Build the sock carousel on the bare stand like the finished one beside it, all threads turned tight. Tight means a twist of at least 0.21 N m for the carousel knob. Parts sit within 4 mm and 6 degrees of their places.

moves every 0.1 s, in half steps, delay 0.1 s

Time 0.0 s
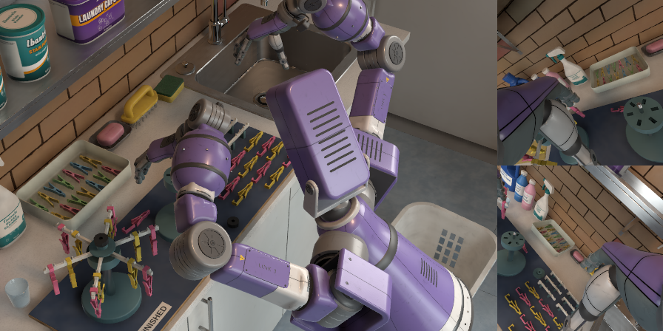C542 R509771638500600500402500519096t515488623i521606624m504606625r487607622e584774651 L456798565500600500598500481096t515512623i521394624m504394625r487393622e479772488

hold
L502500484500502500500
L505500459500504500500
L511500428500506500500
L514500406500510500500
L518500391500512500500
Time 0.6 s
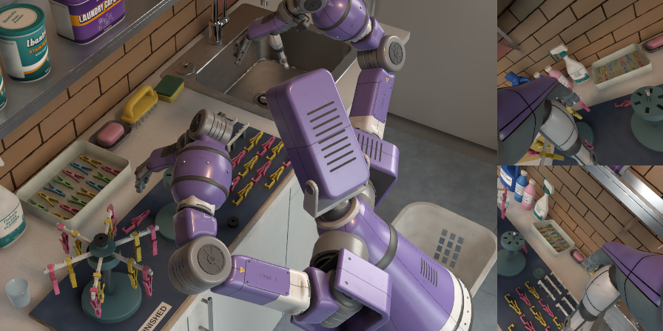C542 R509771638500600500402500519096t515488623i521606624m504606625r487607622e584774651 L458798552500600500597500476096t515512623i521394624m504394625r487393622e479775475

L518500389500512500500e526526390
L518500391498510499500e534526396
L518498391498510499500e539532400
L518500389498512499500e545540402
L516500390498512499500e553542405
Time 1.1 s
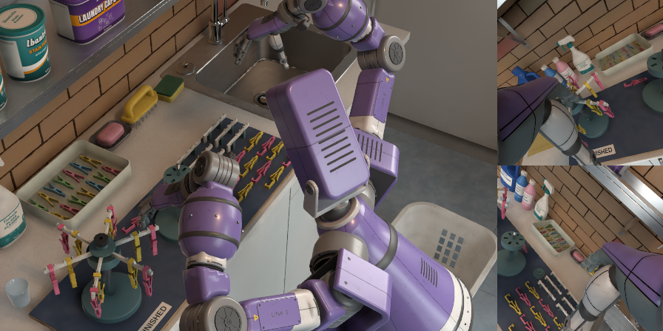C542 R509771638500600500402500519096t515488623i521606624m504606625r487607622e584774651 L462798526499600500595501467096t515512623i521394624m504394625r487393622e486781453

L516500390498512499500
L518500391498510499500
L518500391498510499500
L516500390500512500500
L516500390501512498500
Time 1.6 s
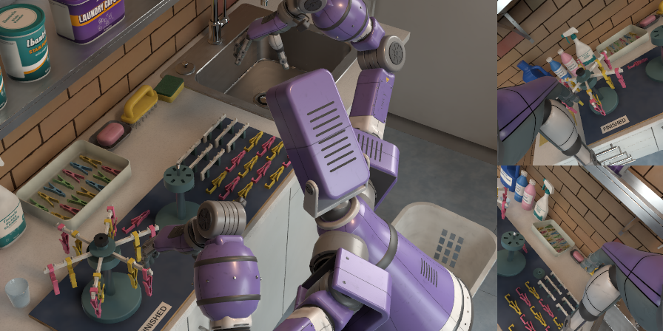C542 R509771638500600500402500519096t515488623i521606624m504606625r487607622e584774651 L467798495499600500590501457096t515512623i521394624m504394625r487393622e505796427

L518500389498510499500
L518500391498510499500
L516498390498512499500
L516500395498512499500
L514500403500510500500
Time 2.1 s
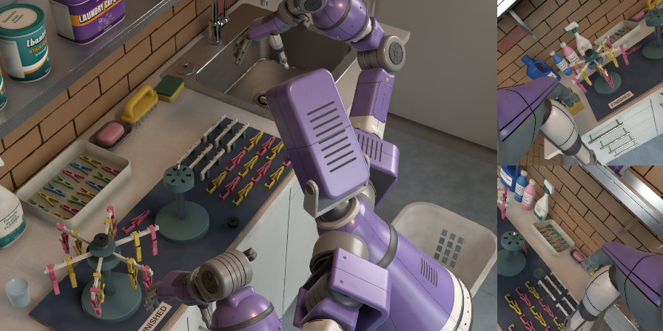C542 R509771638500600500402500519096t515488623i521606624m504606625r487607622e584774651 L472798467500600500585500447096t515512623i521394624m504394625r487393622e523806417

L511500421500508500500
L509500444
L505500469497502500500
L502500487
hold
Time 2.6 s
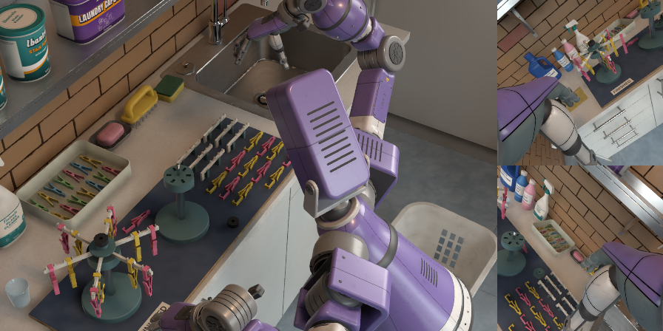C542 R509771638500600500402500519096t515488623i521606624m504606625r487607622e584774651 L474798453500600500583500444096t515512623i521394624m504394625r487393622e529809415

hold
hold
R501492498e501492498 L500492500e500492500
R503480500e504480498 L500480500e500480500
R503466500e507466498 L502466501e503466500
R503456500e507456498 L502456501502500501500e506456499
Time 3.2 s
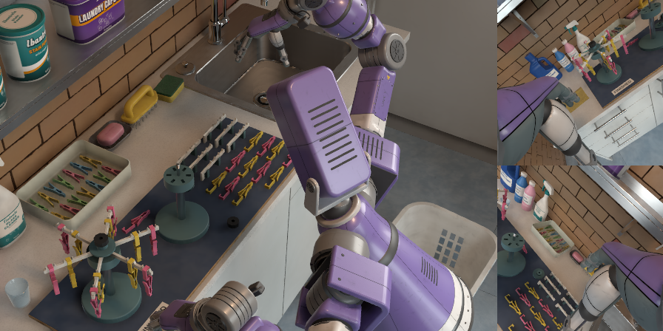C542 R510768638500600500402500519096t515488623i521606624m504606625r487607622e585772651 L474795453500600500583500444096t515512623i521394624m504394625r487393622e529807415

R503444500500500503500e508446493 L503446500e500450500
R503444500e509444492 L501444498e496450502
R503446500e509444492 L501444498499500502500e496450502
R500452500e506448495 L502452501e502452501
R500458500e508452499 L502458501e508454499
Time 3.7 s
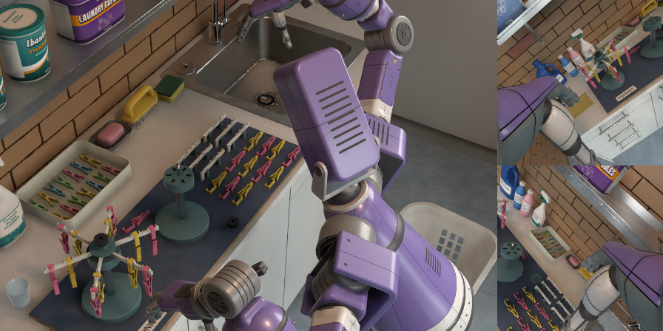C542 R511753638499600500402499519096t515488623i521606624m504606625r487607622e587756648 L475779453499600500583501444096t515512623i521394624m504394625r487393622e529792416

R503458500e511452498 L501458498e511454498
R503456500e512452497 L501456498502500501500e510454497
R503454500500500503500e512448494 L503454500e507454500
R502460501e514452495 L502458501e508456499
R502462501e514452495 L500462500e508456499
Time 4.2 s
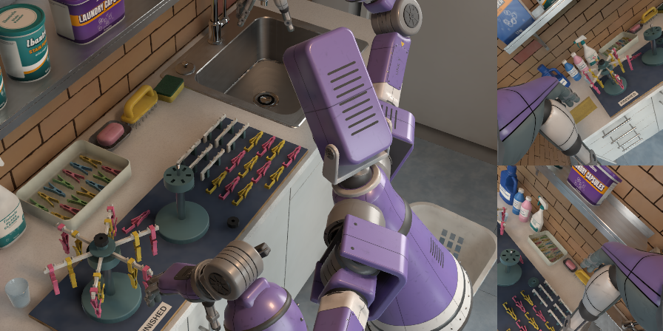C542 R511741638498600500402498519096t515488623i521606624m504606625r487607622e590743647 L475768453498600501583502444096t515512623i521394624m504394625r487393622e531779415

R500460500e514450495 L500462500e508458499
R501462498e514450495 L500464500e508460499
R500462500e515448493 L500462500e507460500
R497466500e514446491 L500464500e504460501
R494470501e514444491 L497468500e503462502
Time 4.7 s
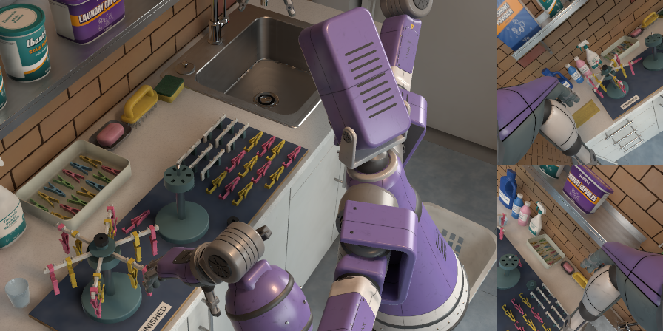C542 R511731638498600500402498519096t515488623i521606624m504606625r487607622e594729645 L475758453498600501583502444096t515512623i521394624m504394625r487393622e533769416

R492480501500500497500e514446491 L494480501498500499500e509466502
R489494502e505464494 L492494501498500496500e502480504
R489504502500500497500e497488498 L492504501e495496504
R493508502
hold
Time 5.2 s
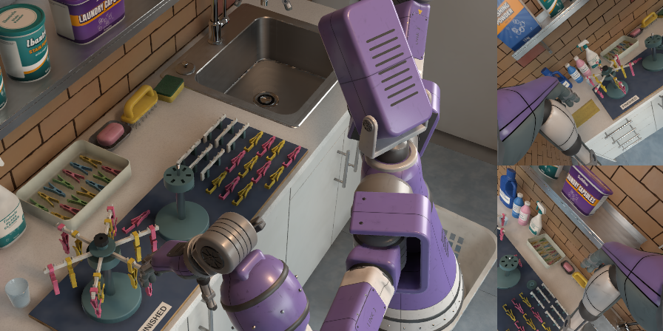C542 R509730638501600500402501519096t515488623i521606624m504606625r487607622e594721644 L473756454501600500583499444096t515512623i521394624m504394625r487393622e533765416

hold
hold
E509500
E533501
E564502
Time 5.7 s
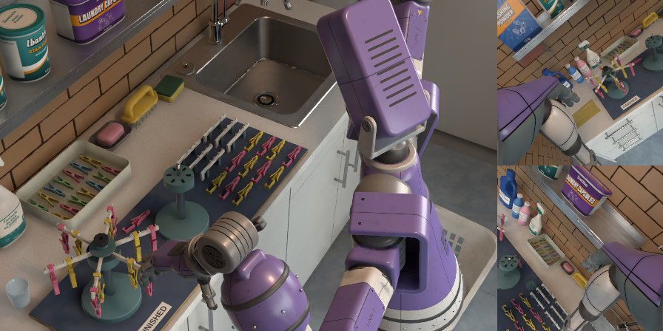C542 R509729638500600500402500519096t515488623i521606624m504606625r487607622e595721644 L474756454500600500583500444096t515512623i521394624m504394625r487393622e533765416

E590503
E598504
E583503
E552502
hold
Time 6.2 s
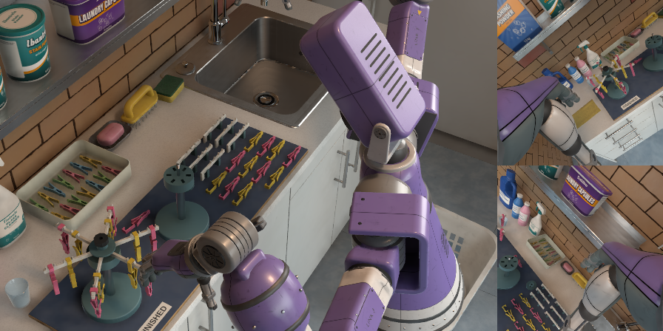C542 R509729638500600500402500519096t515488623i521606624m504606625r487607622e595721644 L474756453500600500583500444096t515512623i521394624m504394625r487393622e533764416

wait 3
L500500500
hold
hold
R501498497496500502500
R496500491491502504500
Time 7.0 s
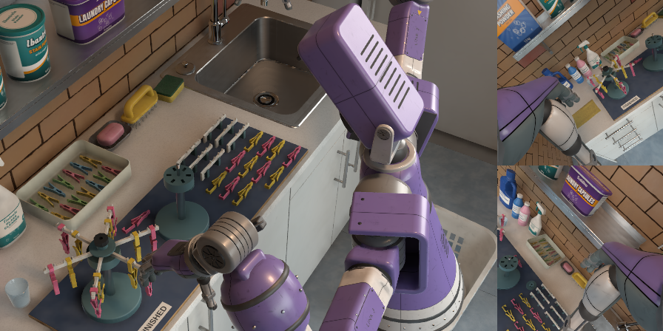C542 R509729638500600500402500519096t515488623i521606624m504606625r487607622e595722644 L474756454500600500583500444096t515512623i521394624m504394625r487393622e533764416

R492500484481504507500
R489500476471504509500
R486496469459506512500e506518513
R482492462450508515500e507522514
R481484456439510516500e506528517
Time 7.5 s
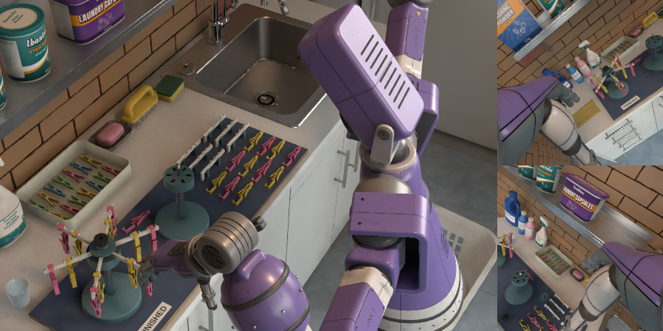C542 R506728631491597475403497524096t515488623i521606624m504606625r487607622e596725647 L474756454500600500583500444096t515512623i521394624m504394625r487393622e533764416

R482478453429512514500e504538522
R486466451419512512500e505542524
R489452452407512509500e505548524
R491438458396512505500e501552526
R496426469386508498500e497558526
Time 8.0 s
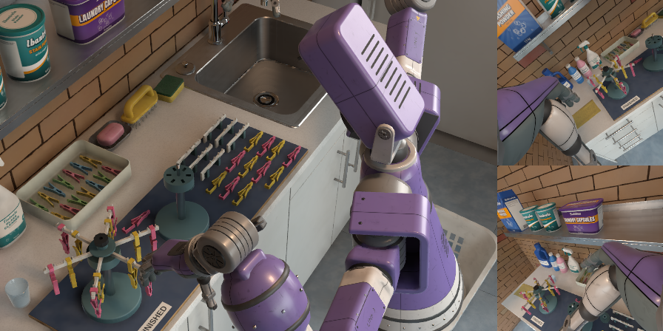C542 R501718617477556420406509533096t515488623i521606624m504606625r487607622e596736653 L474756454500600500583500444096t515512623i521394624m504394625r487393622e533765416

R502412486377504492500e497560526
R503414507370498482500e491564524
R506410528363490476500e491566522
R502422552357480468500
R501432572353470461500
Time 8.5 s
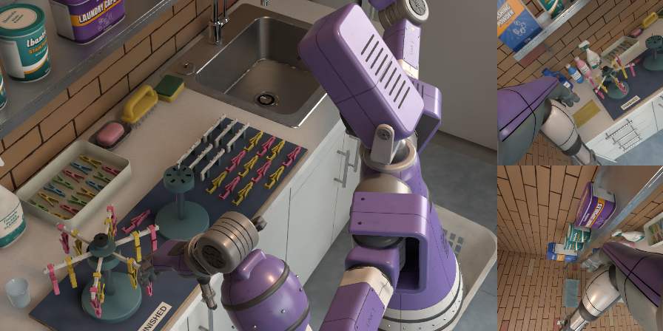C542 R502692617478452415411545498096t515488623i521606624m504606625r487607622e594753659 L474756454500600500583500444096t515512623i521394624m504394625r487393622e533764416

R491454588353460456500
R482476599352450453500
R469498603347438448500e474568506
R457522596350430449500
R447542580356428448500
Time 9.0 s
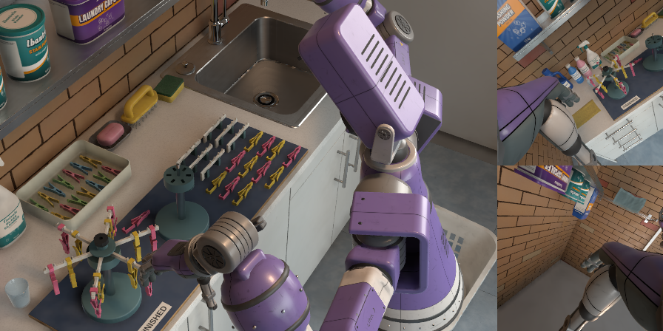C542 R497682645458410511450513414096t515488623i521606624m504606625r487607622e587770661 L474756454500600500583500444096t515512623i521394624m504394625r487393622e533764416

R440558559365428449500
R441568534379432449500
R440580513382434447500
R439594493385436444500e479520499
R437612479387440438500e479520499
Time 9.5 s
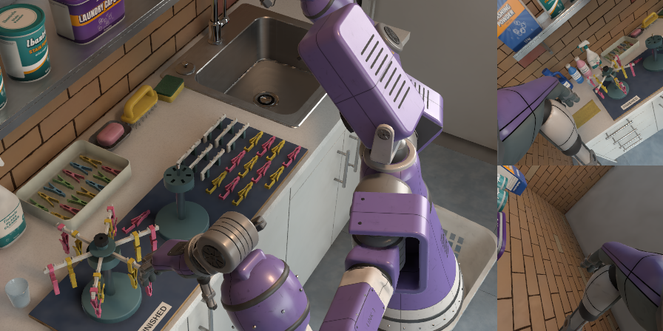C542 R480702657409482538487425435096t515488623i521606624m504606625r487607622e582776661 L474756454500600500583500444096t515512623i521394624m504394625r487393622e533764416

R435638469384444428500e484516499
R441662464387452419500
R456668459394464415500
R473662457405474416500
R490648456417482418500
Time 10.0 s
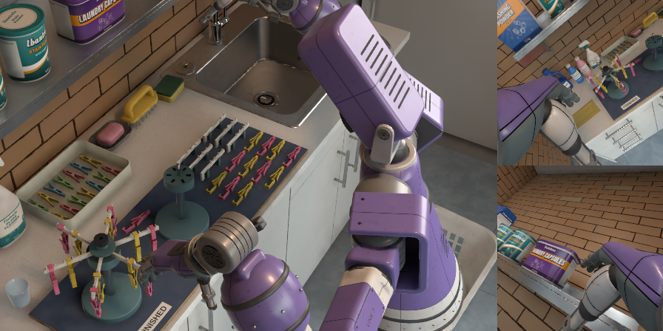C542 R466744645421556476440420510096t515488623i521606624m504606625r487607622e578780661 L474756454500600500583500444096t515512623i521394624m504394625r487393622e533764416

R504628456429486425500
R514612456437490428500
R519594460448494436500
R522572467459496446500e496500500
R524558471465496454500e496498500
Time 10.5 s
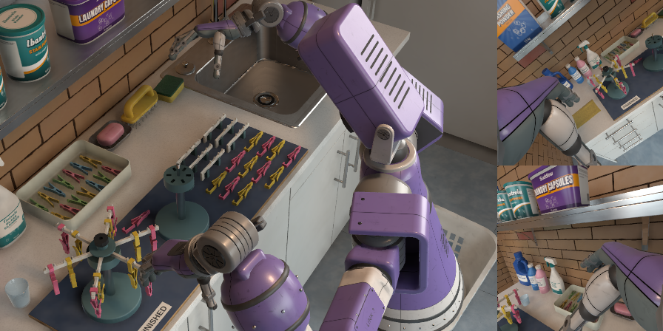C542 R470774633466565432407486532096t515488623i521606624m504606625r487607622e575783660 L474756454500600500583500444096t515512623i521394624m504394625r487393622e533764416

R522544476473498462500e496500500
R516532482482498471500e496502500
R508518489490500483500e496502500
R505506496495500494500
hold
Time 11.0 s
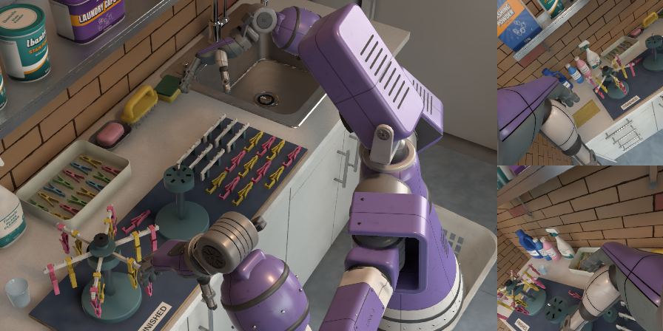C542 R475783627484557420406517531096t515488623i521606624m504606625r487607622e575783660 L474756454500600500583500444096t515512623i521394624m504394625r487393622e533765416

hold
hold
B500501498
B500504489
B499510472
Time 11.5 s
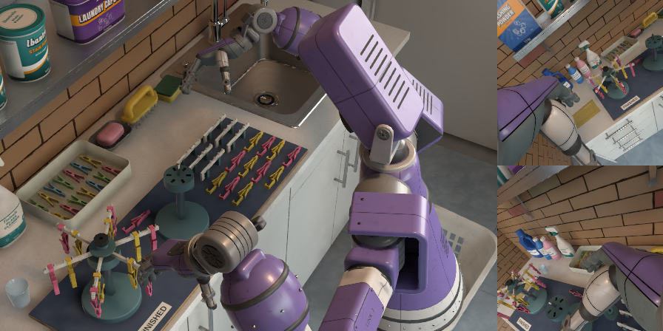C542 R476783628483557420407517532096t515488623i521606624m504606625r487607622e576783660 L473756454500600500582500443096t515512623i521394624m504394625r487393622e531765416

B498518454
B498523441
B498525435
B499525435
B499522442
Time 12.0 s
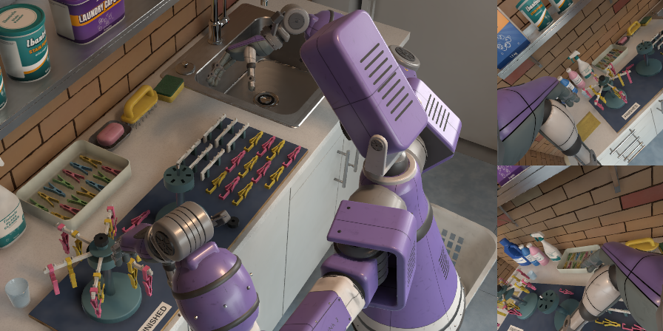C542 R495783634467557425415517550096t515488623i521606624m504606625r487607622e599783645 L457756465500600500569500428096t515512623i521394624m504394625r487393622e506765416

B499517454
B499510473
hold
hold
hold
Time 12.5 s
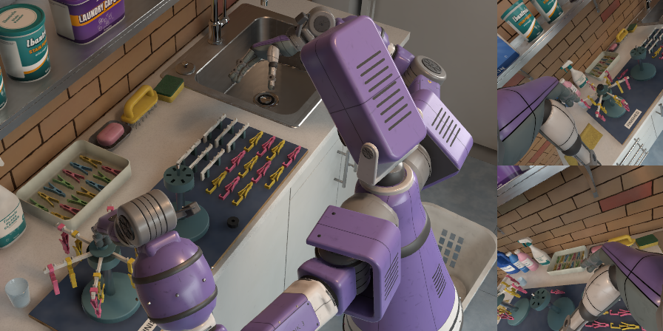C542 R504783636460557428420517558096t515488623i521606624m504606625r487607622e609783637 L450756471500600500562500422096t515512623i521394624m504394625r487393622e494765418

hold
hold
R499526499
R500558500
R501588501
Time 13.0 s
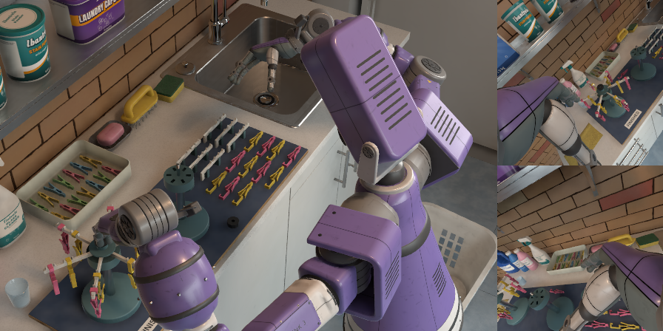C542 R503789636461557428420517557096t515488623i521606624m504606625r487607622e610784637 L450756471500600500562500422096t515512623i521394624m504394625r487393622e495765418

R501602501
R500612500
R500612500
R500608500
R500598500
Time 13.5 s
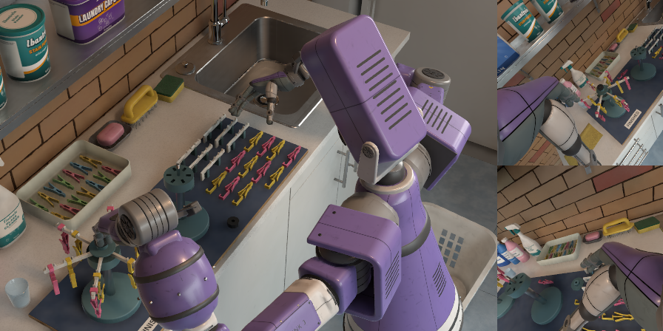C542 R503817636461557428420517557096t515488623i521606624m504606625r487607622e614791634 L450756471500600500562500422096t515512623i521394624m504394625r487393622e495765418

R500574500
R500550500
R500524500
hold
hold
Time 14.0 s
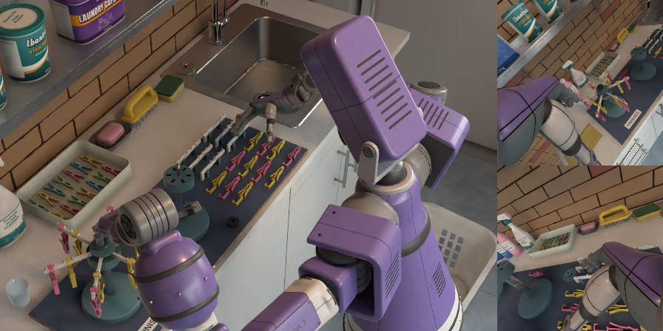C542 R503828636461557428420517557096t515488623i521606624m504606625r487607622e613797633 L450756471500600500562500422096t515512623i521394624m504394625r487393622e495765418

hold
Rr500499500
Ri501500500m501500500r500480501
Ri502500500r501448487
Rm502500500r502437457
Ri502500500r502457447
Rr502485460
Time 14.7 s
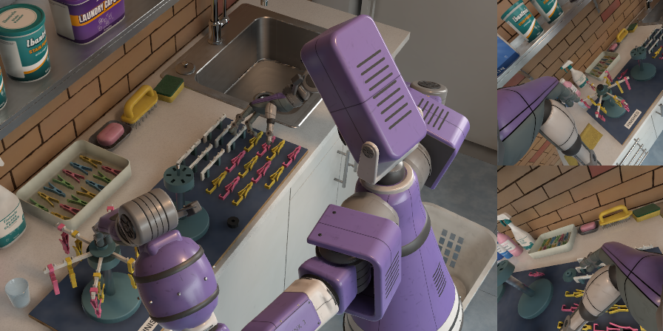C542 R503828636461557428420517557096t515488623i523606624m506606625r489541584e613796633 L450756471500600500562500422096t515512623i521394624m504394625r487393622e495765418

Rr501498486
Rr500500494
hold
Lr500502500
Li501500500m501500500r500520501
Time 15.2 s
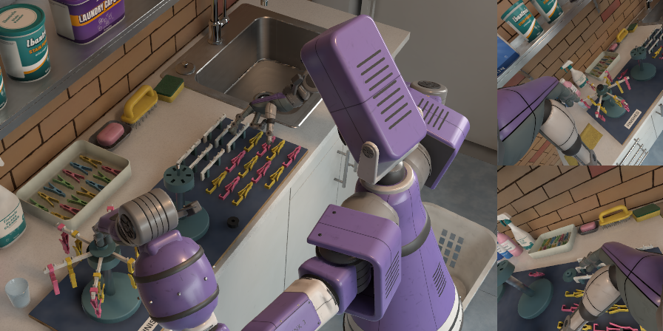C542 R503828636461557428420517557096t515488623i524605624m506606625r490540566e613796633 L450756471500600500562500422096t515512623i521394624m504394625r487394622e495765418

Li502500500r501552487
Li502500500m502500500r502563457
Lr502543447
Lr502515460
Li501500500r501502486
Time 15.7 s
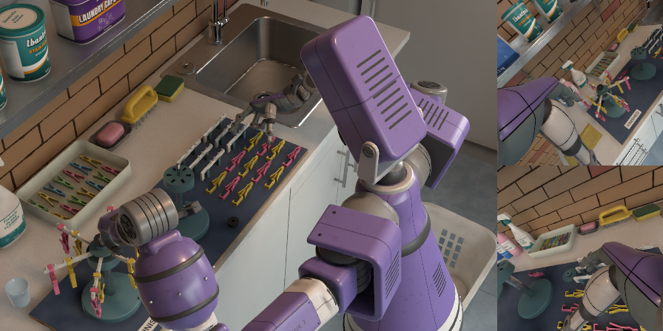C542 R503828636461557428420517557096t515488623i524605624m506606625r490540566e613796633 L450756471500600500562500422096t515512623i523394624m506394625r490460572e495765418

Lr500500495
L501502504t500497501i500506501m500503500r500499497
L503508524t500495501i500506501m500505500r500499497
L505516550500502500500m500505500
L505526577500504500500t500496501m500504500
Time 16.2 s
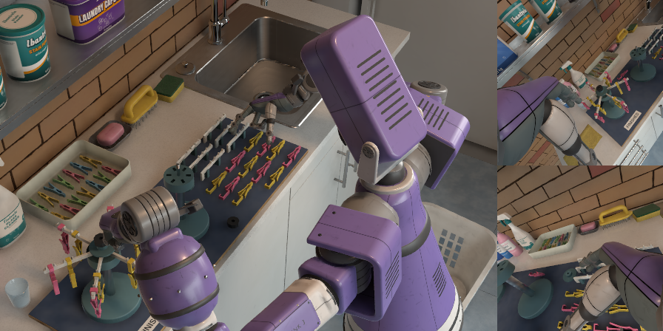C542 R504828636461557428420517557096t515488623i524605624m506606625r490540566e613796633 L451757476500600500562500421094t515508624i524400625m506398625r490460566e494765419

L507532597t500494501i500503500
L508534604500504500500t500499500i500501500
L510534602i500499500
L510536605501504499500i500498500
L510536605501504499500
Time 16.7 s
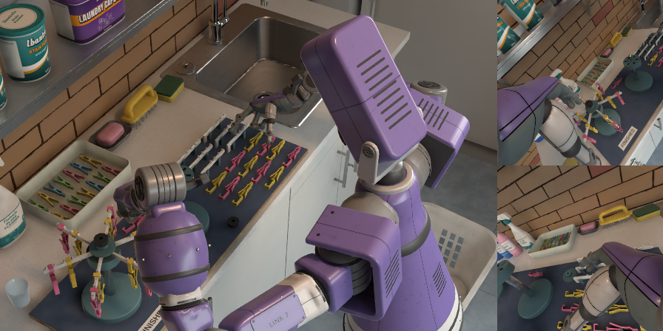C542 R503828636461557428420517557096t515488623i524605624m506606625r490540566e613796633 L453766502500600500559500420090t515506624i524401625m506400625r490460566e482769431

L511536607501504501500
L511534604501504501500
L510534605e463510572
L508534604500504500500e469508572
L510536605
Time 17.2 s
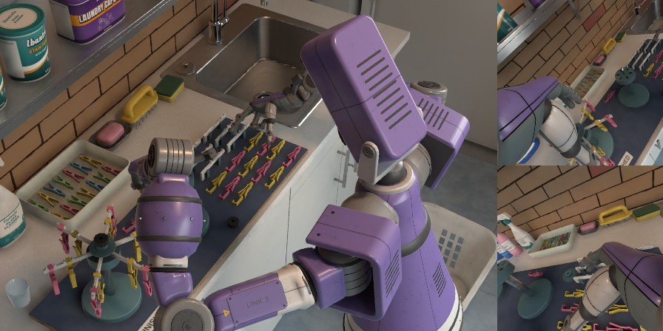C542 R503828636461557428420517557096t515488623i524605624m506606625r490540566e613796633 L455775529500600500557500418091t515506624i524401625m506400625r490460566e472772450

L510536605501504501500
L510536605503504500500
L508534604
L510534602500504500500
L510536602
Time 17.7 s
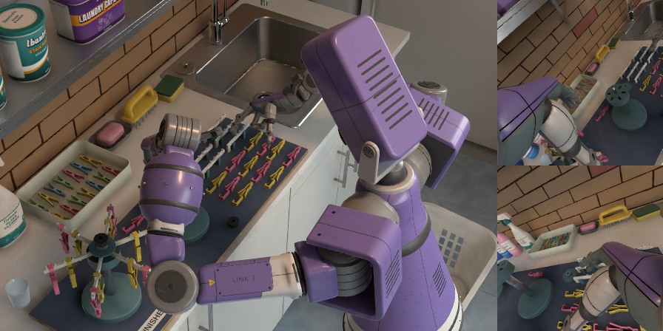C542 R503828636461557428420517557096t515488623i524605624m506606625r490540566e613796633 L458785557500600500554500416091t515506624i524401625m506400625r490460566e467775472

L510536605501504501500
L510536602
L509542598503504500500
L506552587
L503566554500502500500
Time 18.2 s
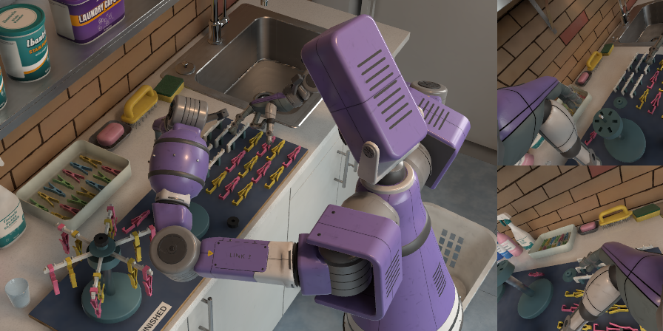C542 R503828636461557428420517557096t515488623i524605624m506606625r490540566e613796633 L461796583500600500551500414091t515506624i524401625m506400625r490460566e469779494

L502574526e505534506
L500566506
L500548500
L499520499
L499508499
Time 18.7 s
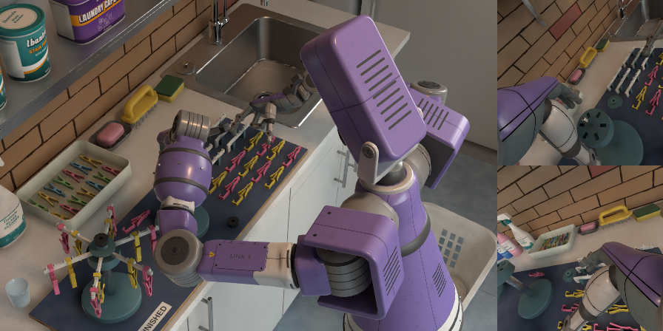C542 R503828636461557428420517557096t515488623i524605624m506606625r490540566e613796633 L461809586500600500551500414091t515506624i524401625m506400625r490460566e470786494

hold
hold
L500518500
L500538500
L500552500
